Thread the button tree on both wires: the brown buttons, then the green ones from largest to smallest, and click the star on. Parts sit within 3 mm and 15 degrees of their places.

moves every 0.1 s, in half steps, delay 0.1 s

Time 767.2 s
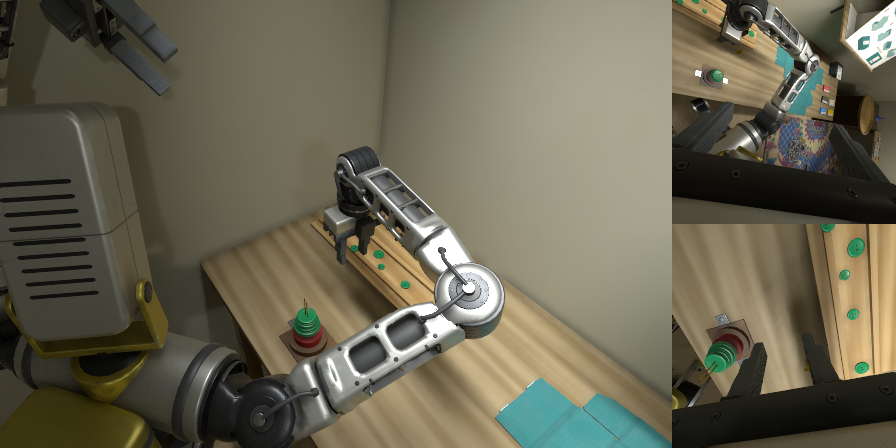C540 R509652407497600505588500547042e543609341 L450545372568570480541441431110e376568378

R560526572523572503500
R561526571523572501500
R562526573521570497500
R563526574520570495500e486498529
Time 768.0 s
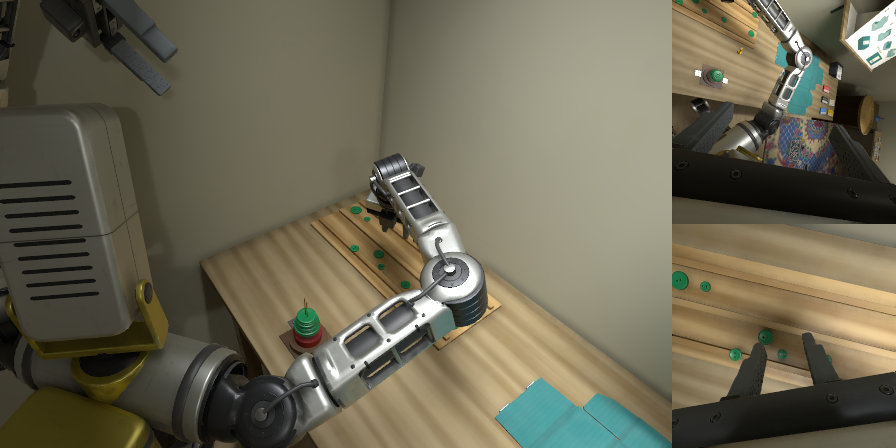C540 R536662438519594529584500446042e540613351 L450545372568571480541441431110e376568378

R559526568512550489500
R552524558508538491500
R542524550507528492500
R532524539503520494500
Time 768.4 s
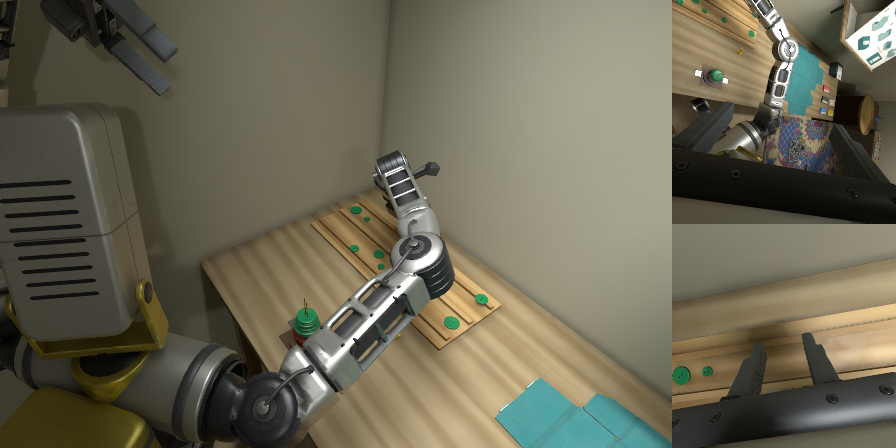C540 R549667452537589526558500419042e531616366 L450545372568571480541441431110e376568378

R522524527502512496500
R512518516
R505508509
hold
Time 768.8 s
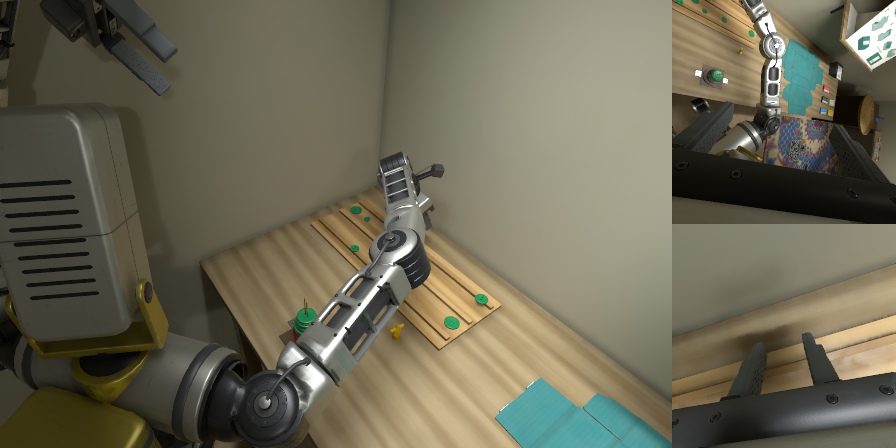C540 R555672458542588524550500413042e525621373 L450545372568571480541441431110e376568378

hold
hold
B499500505
B499500518
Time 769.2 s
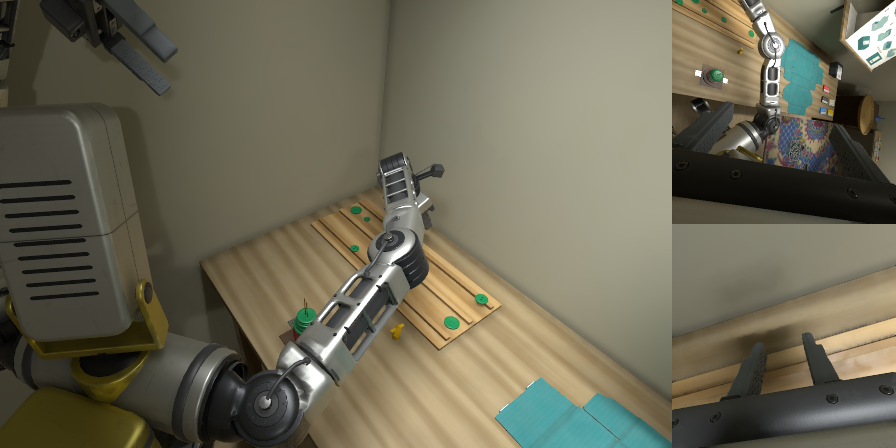C540 R555672459542588524550500413042e524622374 L450545372568570480542441431110e376568378

B500500536
R497500502 B501500551
B500500559
R497500502 B500500559
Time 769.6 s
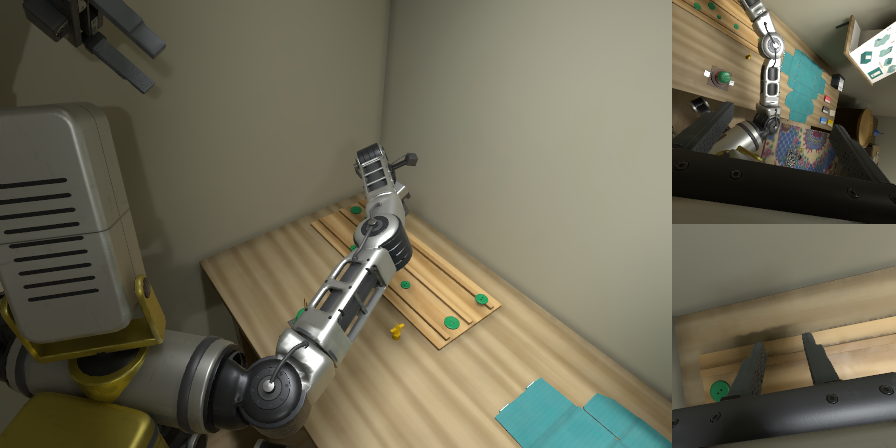C540 R537672474538588529560500420042e519621383 L444545375570570488549441436110e371568373

L499500498 B500500552
R500500500 B500500538
B500500519
R505500497
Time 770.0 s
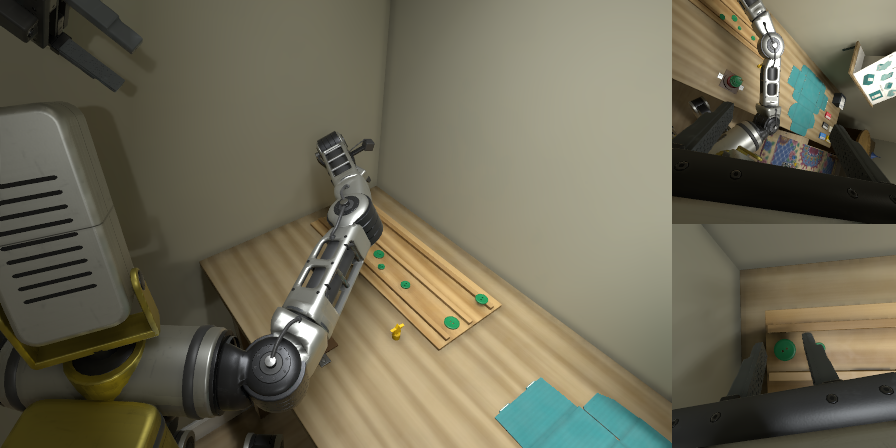C540 R515672488534588534570500429042e508622398 L436545378571570498558441444110e363568365

L503500501
hold
hold
R497520502
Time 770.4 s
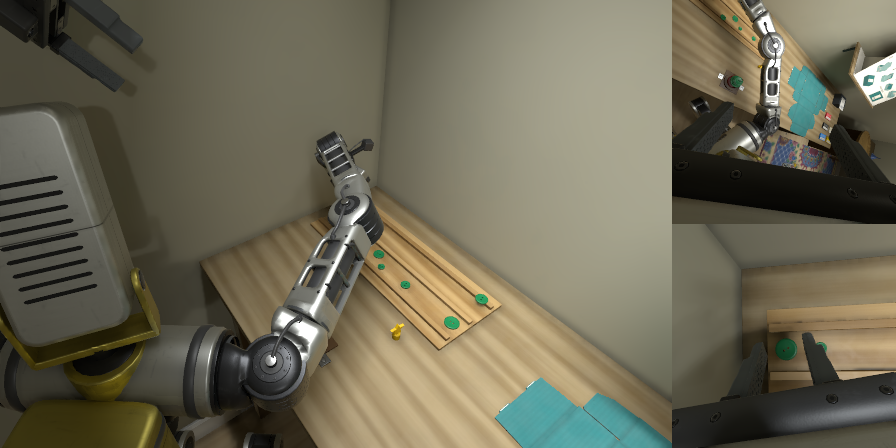C540 R516672488534588534570500429042e508621398 L436545378571570498558441444110e363568364

R495540503
R495552503
R499548503
R500536500
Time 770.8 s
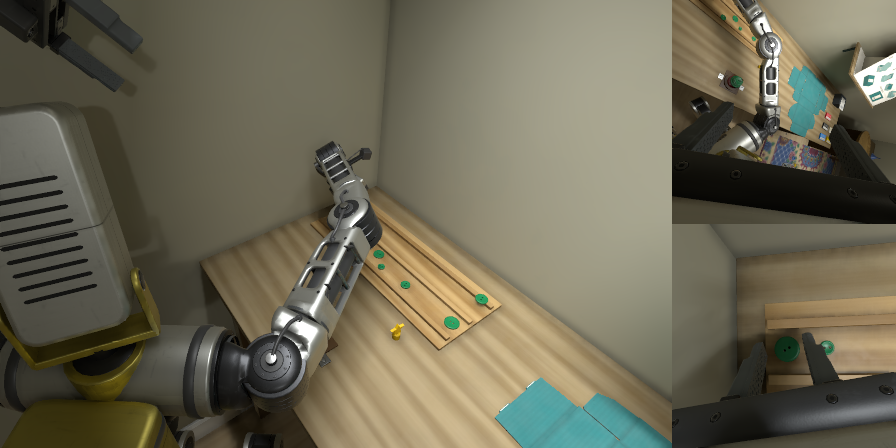C540 R515680489534588534570500429042e508625399 L436545378571570498558441444110e363568364

R500522500
hold
R500504500
hold
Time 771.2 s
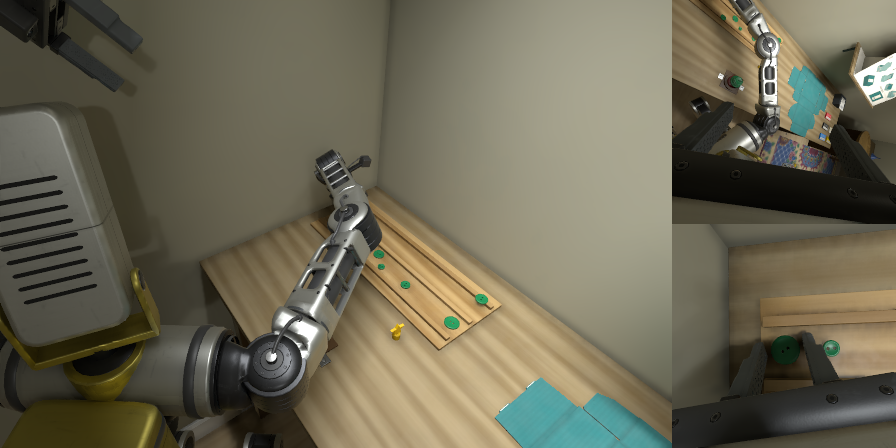C540 R515685489534588534570500429042e508627399 L436545378571570498558441444110e363568364

hold
R500500500500500500486
hold
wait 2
R500486500
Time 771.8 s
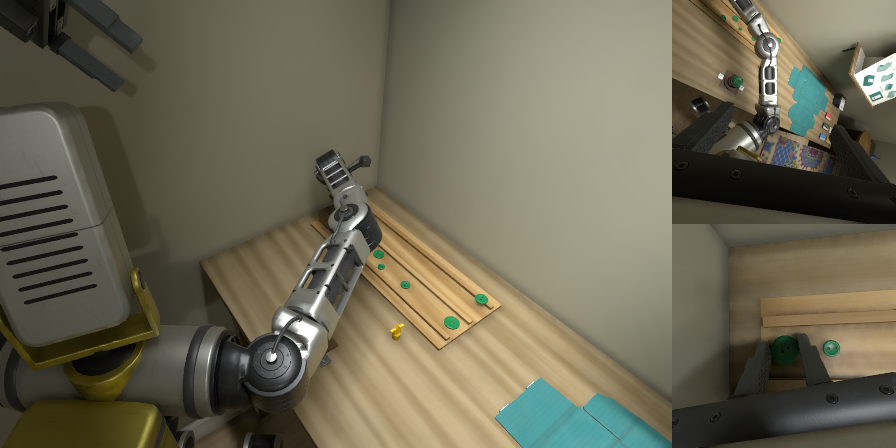C540 R515685489534588534570500429032e508627399 L436545378571570498558441444110e363568364

R500462500500500500494
R500444500
R500442500
R500456500
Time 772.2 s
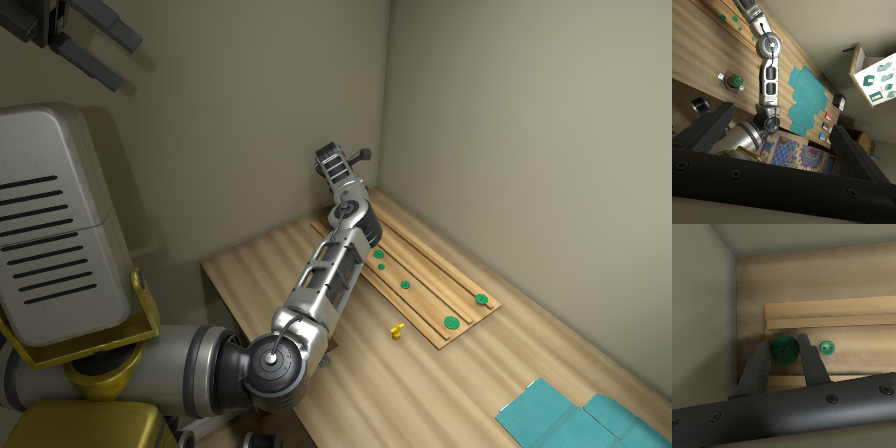C540 R515678489534588534570500429032e508624399 L436545378571570498558441444110e363568364

R500480500
hold
hold
hold
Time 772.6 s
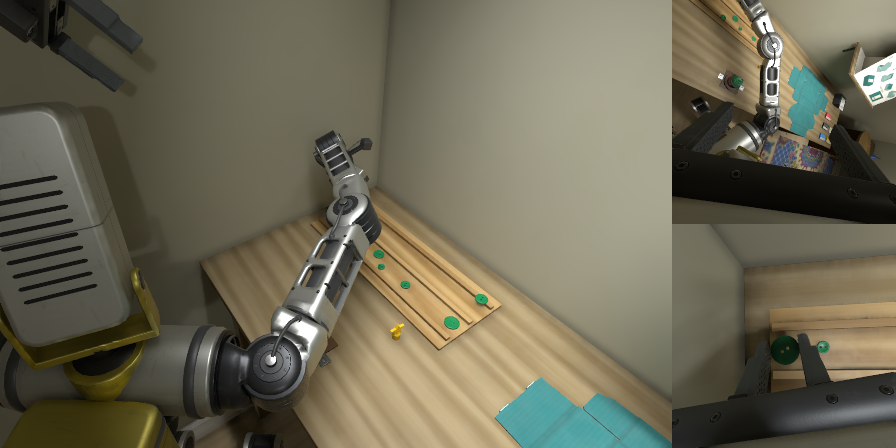C540 R515672489534588534570500429032e507622399 L436545378571570498558441444110e363568364

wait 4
R501500502 B500500495
B500500482
B500500464
R503500498 B500500448
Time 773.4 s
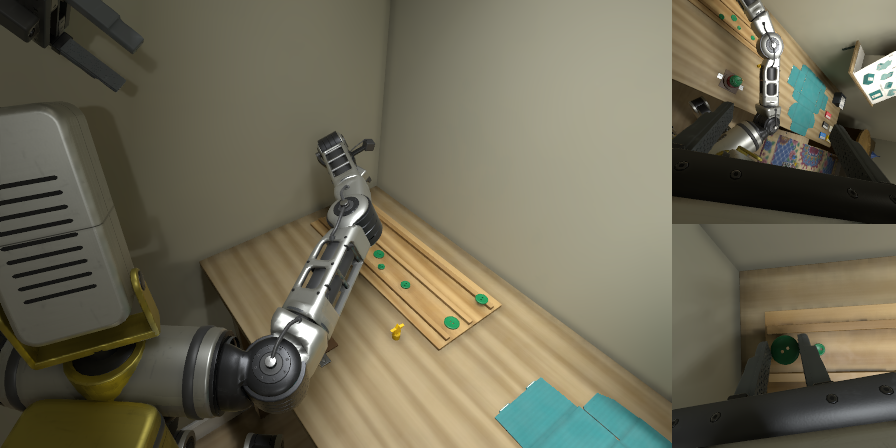C540 R518672487535588533569500428032e508622397 L437545378571570497556441443110e364568366

R503500498 B500500440
R503500498 L502500499 B500500440
B500500448
R498500501 B500500462
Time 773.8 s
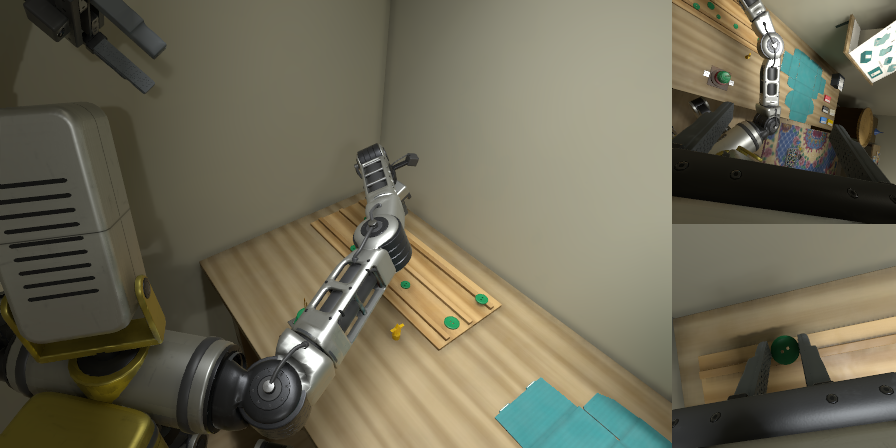C540 R545672468540588527556500417032e520622381 L447545374569571485546441434110e372568374

B500500481
R497500502
R497500502
L498500501
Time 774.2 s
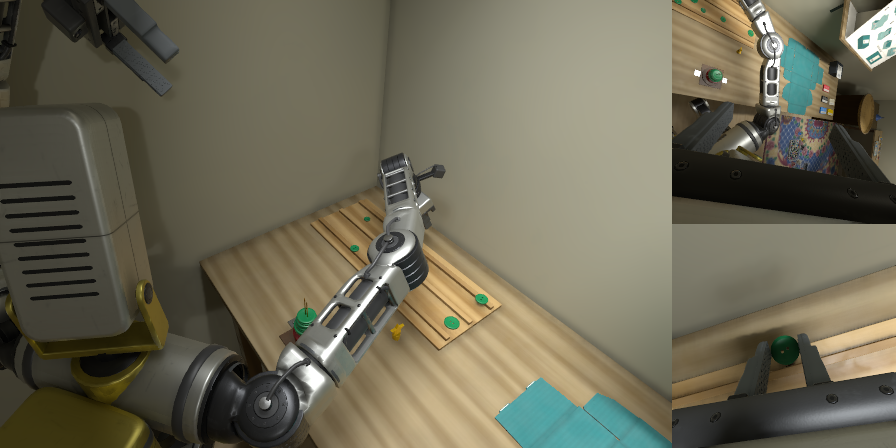C540 R555672459542588524550500413032e524622374 L450545372568571480541441431110e377568378

hold
R500500500
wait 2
R499478498
R494454494
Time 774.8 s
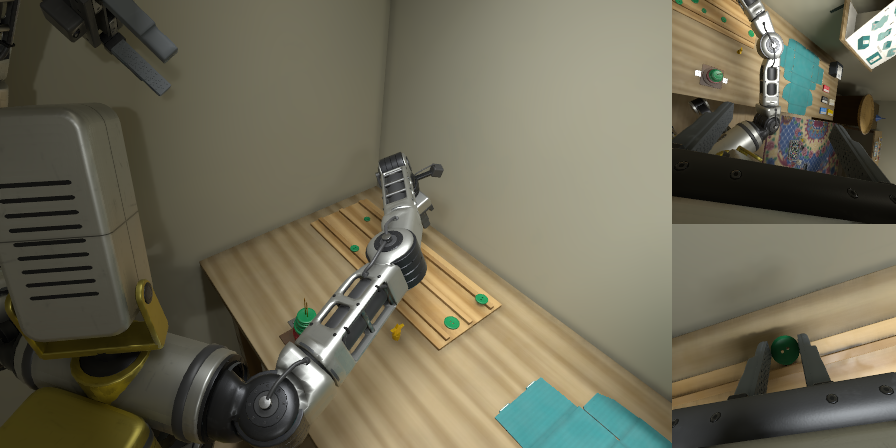C540 R554672459542588524550500413032e524622374 L450545372568570480541441431110e376568378

R480444477500502500500
R461448456500504500500
R447460436500506500500
R437474426500506500500
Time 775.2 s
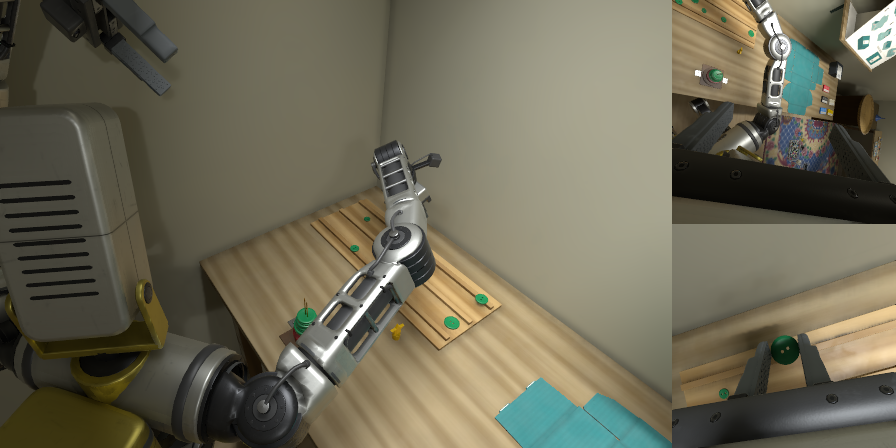C540 R550662454542587524549500413032e527615369 L450545372568570480541441431110e376568378

R432482421498508501500
R432484421498510501500
R432484421498510501500
R431484420498510501500e509472463
